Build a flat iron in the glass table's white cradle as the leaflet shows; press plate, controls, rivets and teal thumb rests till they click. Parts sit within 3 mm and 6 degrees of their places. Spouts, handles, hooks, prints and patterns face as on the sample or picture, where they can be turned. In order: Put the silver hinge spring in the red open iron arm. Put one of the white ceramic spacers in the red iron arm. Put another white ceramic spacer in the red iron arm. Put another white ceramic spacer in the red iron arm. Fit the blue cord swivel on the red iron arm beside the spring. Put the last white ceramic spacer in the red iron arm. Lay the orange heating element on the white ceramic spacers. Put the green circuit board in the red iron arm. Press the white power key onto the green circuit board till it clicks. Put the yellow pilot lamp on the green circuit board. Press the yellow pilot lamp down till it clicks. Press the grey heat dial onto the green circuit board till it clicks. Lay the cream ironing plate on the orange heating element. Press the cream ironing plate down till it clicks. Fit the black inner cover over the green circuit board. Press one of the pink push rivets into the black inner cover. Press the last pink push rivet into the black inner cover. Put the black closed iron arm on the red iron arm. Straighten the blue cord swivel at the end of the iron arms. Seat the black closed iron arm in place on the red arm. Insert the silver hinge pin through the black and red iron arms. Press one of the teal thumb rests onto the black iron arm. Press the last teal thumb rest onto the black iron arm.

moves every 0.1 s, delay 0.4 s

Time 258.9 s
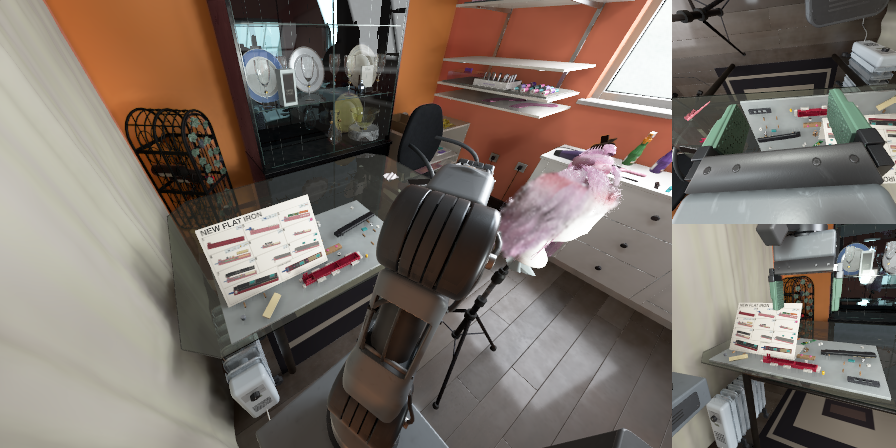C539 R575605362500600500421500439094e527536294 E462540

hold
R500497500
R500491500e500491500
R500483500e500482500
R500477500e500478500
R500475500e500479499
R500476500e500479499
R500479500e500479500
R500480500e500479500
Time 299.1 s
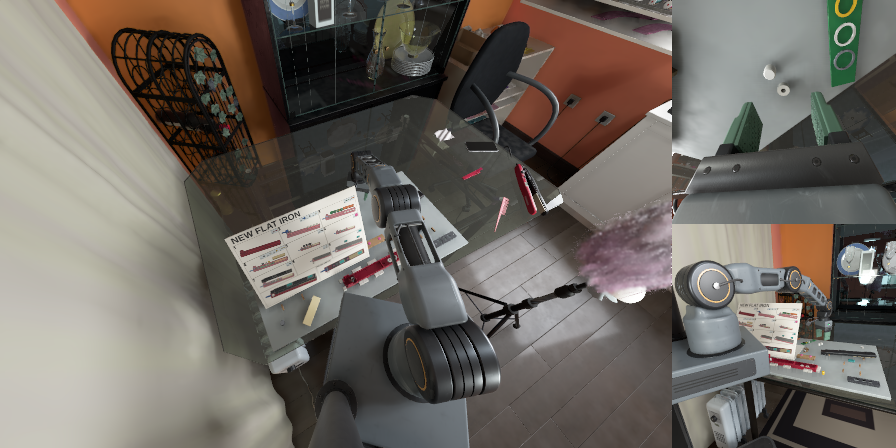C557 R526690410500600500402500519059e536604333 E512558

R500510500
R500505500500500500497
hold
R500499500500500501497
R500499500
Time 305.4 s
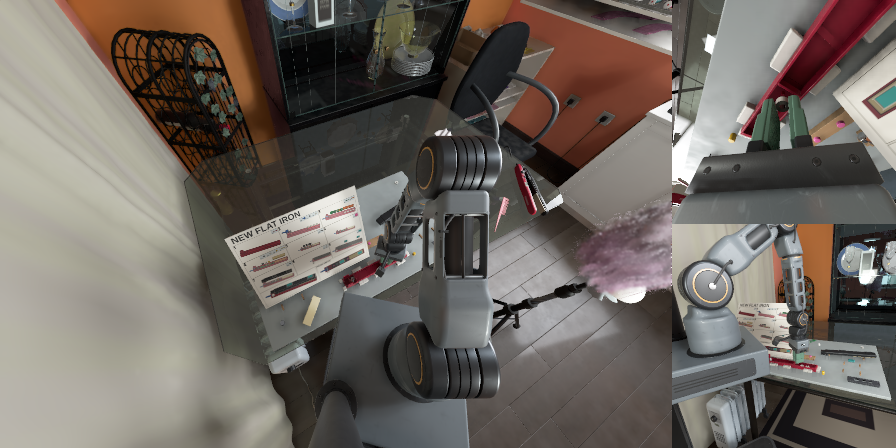C557 R548692337500600500405500530014e548559319 E512558

hold
hold
R500500500500500500506
hold
hold
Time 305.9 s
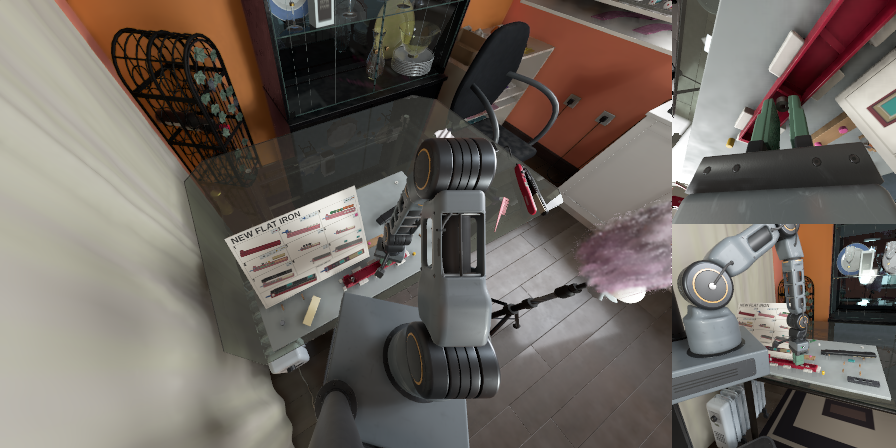C557 R549694337500600500405500530014e548561320 E512558

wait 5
R500497500
R500492500
R500484500
R500477500500500500538
R500474500
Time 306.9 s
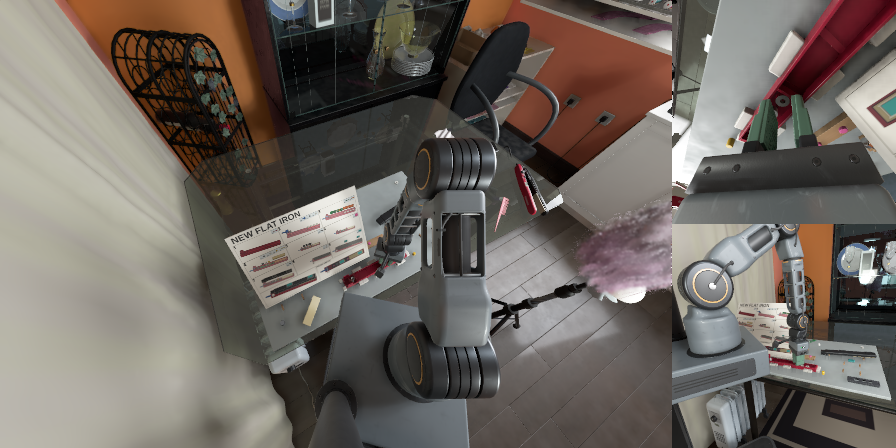C557 R549694337500600500405500530020e548561320 E512558

R500476499
R500481500
R500489500
R500495500
hold
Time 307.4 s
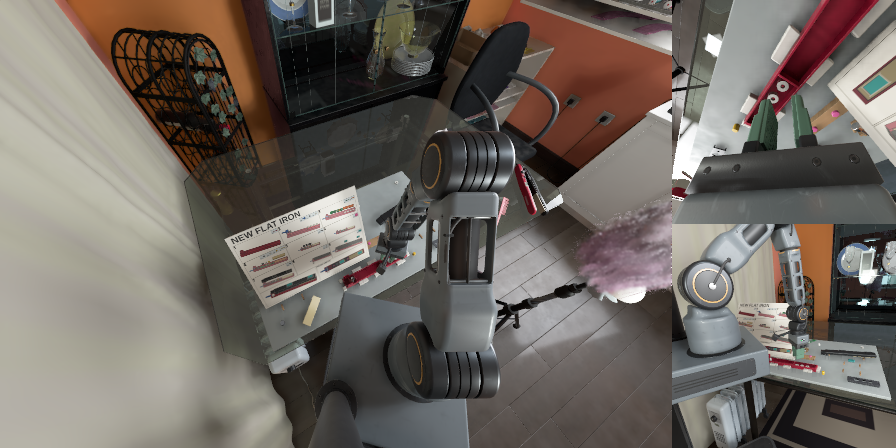C557 R548685337500600500405500530022e548554314 E512558

hold
hold
B504500501
B514500502
B528500504
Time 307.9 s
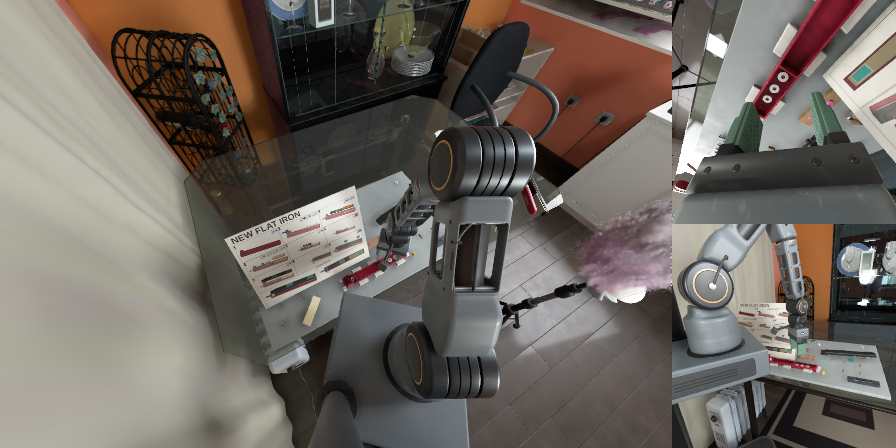C557 R548679337500600500405500530058e548549310 E512558

B542500507
B552500509
B558501510
B558501510
R500500500 B555501508
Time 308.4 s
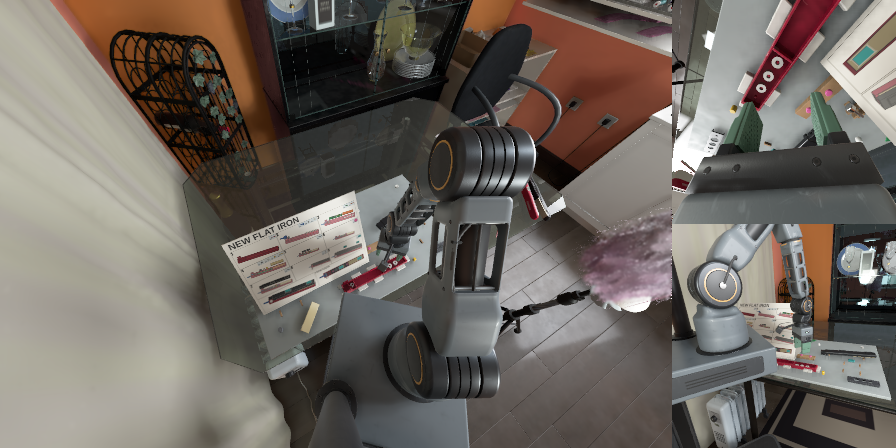C557 R548679337500600500405500530058e548549308 E512558

B548500506
B538500505
B525500504
hold
hold
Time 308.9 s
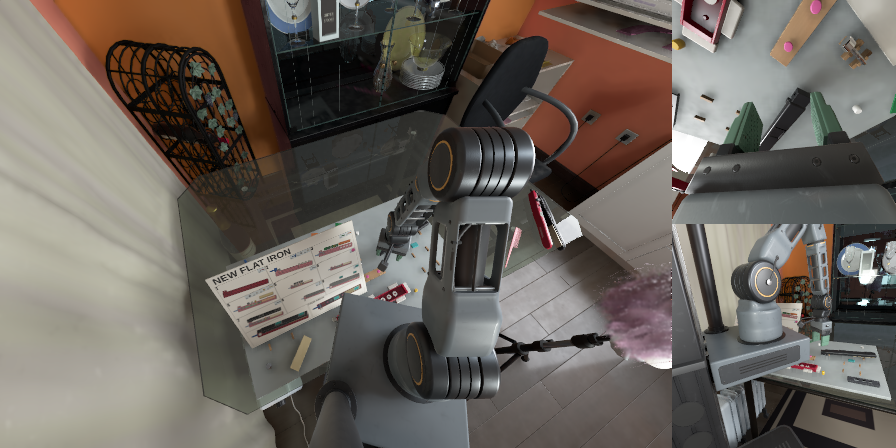C557 R548679340500600501405499530058e546550312 E512558

hold
hold
hold
hold
hold
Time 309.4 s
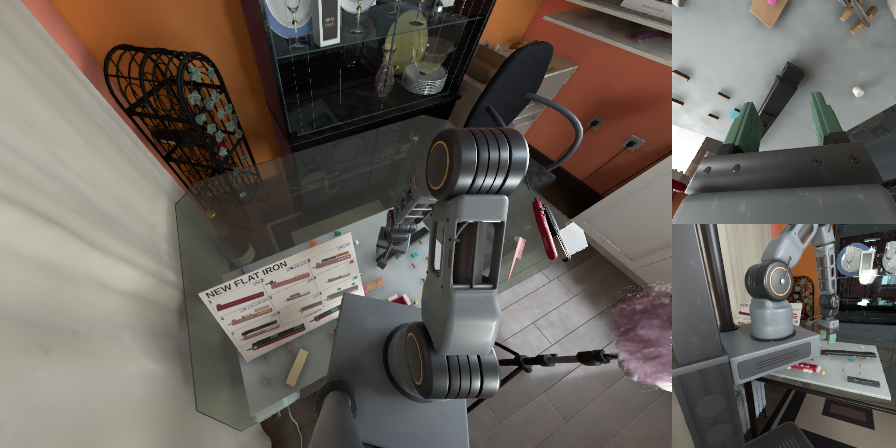C557 R548680341500600500405500530058e547551316 E512558

hold
hold
R500502502
R497501506500499500500
R493500512500498500500
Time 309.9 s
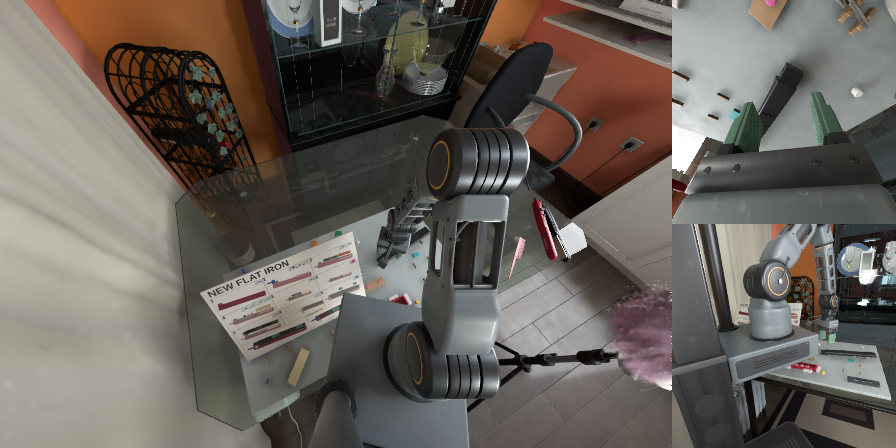C557 R549680341500600500405500530058e550552316 E512558

R486498523500496500500
R479496533500494500500
R473495543500492500500
R468495550500490500500
R464494551500489500500
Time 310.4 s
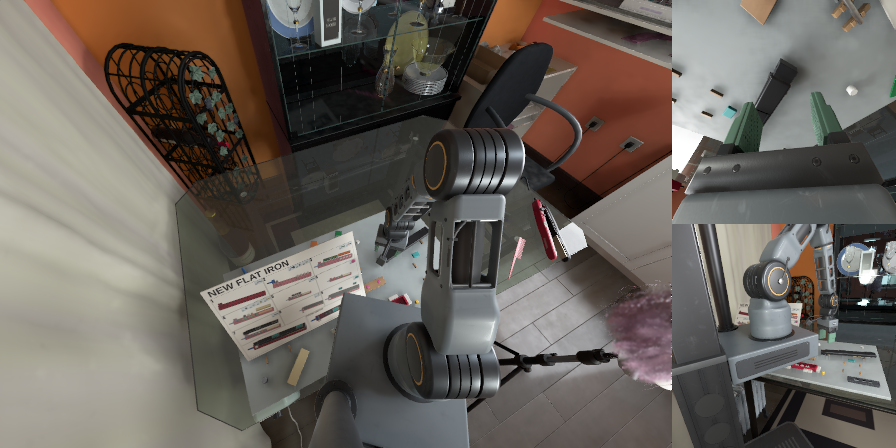C557 R547679345500600500404500528058e548552317 E512558

R461494548500489500500
R455495542500488500500
R448497532500487501500
R442499516500487501500
R439501502500488500500
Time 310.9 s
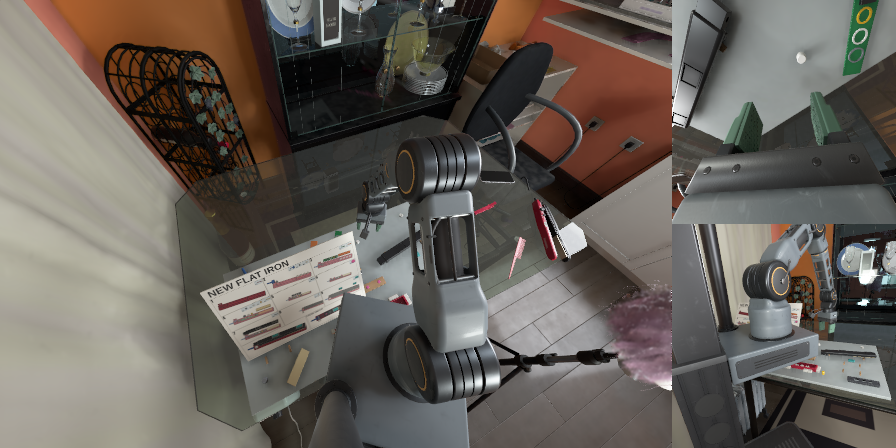C557 R531676368500600500401500511058e540558321 E512558

R440504489500488500500
R443506480500489501500
R445505475501490501500
R445505473500490500500
R445506473500490500500
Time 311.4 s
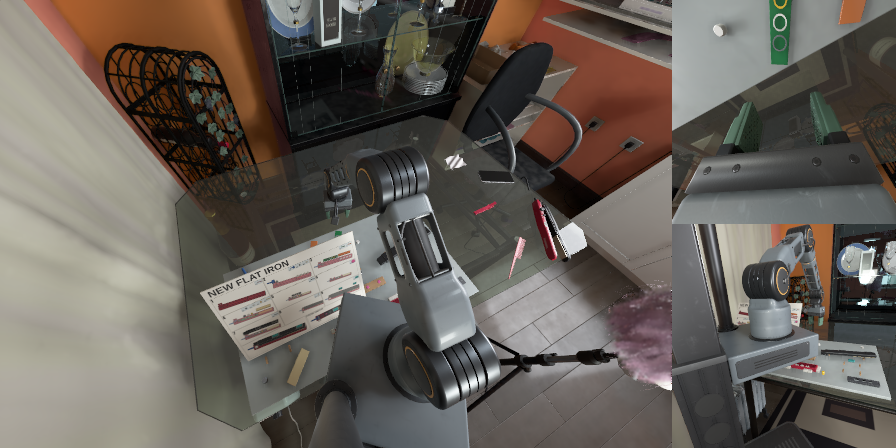C557 R501674377500600499401500487058e525568324 E512558

R445507474500490500500
R444506473500490501500
R444506473499489501500
R444506472499489500500
R445506473500490500500
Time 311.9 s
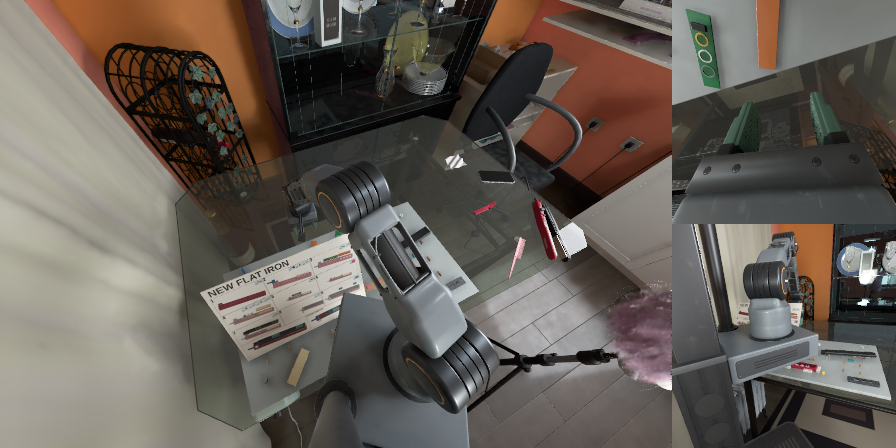C557 R471676363500600500405500468058e509570317 E512558

R445506473500490501500
R444506473500490501500
R445506473500490500500
R449508475500491500500
R464518483500493501500
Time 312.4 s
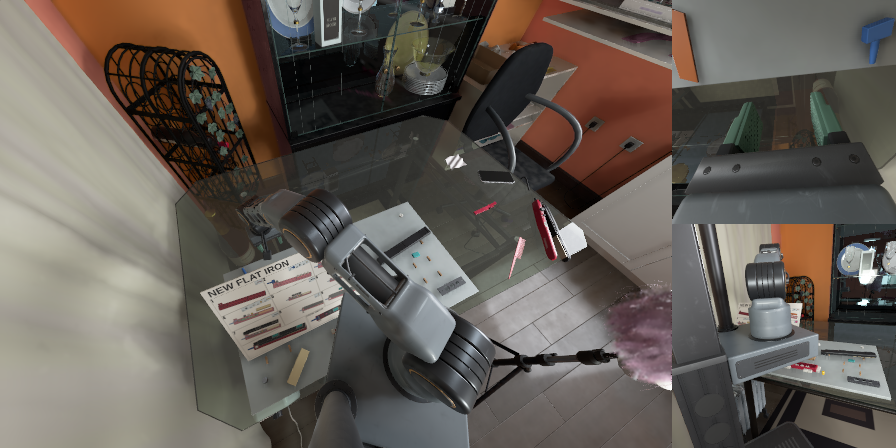C557 R441679348500600500413500450058e494578308 E512558

R479527491
R492526498499499500500
R497519501
R499510503
hold
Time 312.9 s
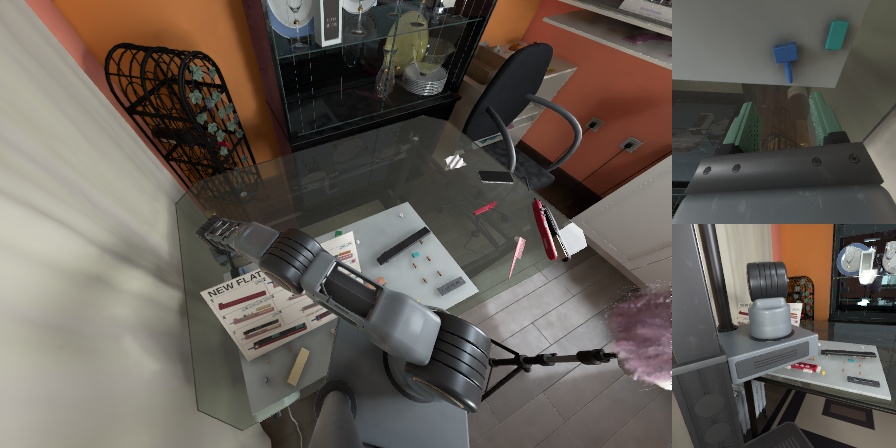C557 R416685335500600500422500437058e483596299 E512558

R499502502
hold
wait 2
R499502503
R498503503
hold
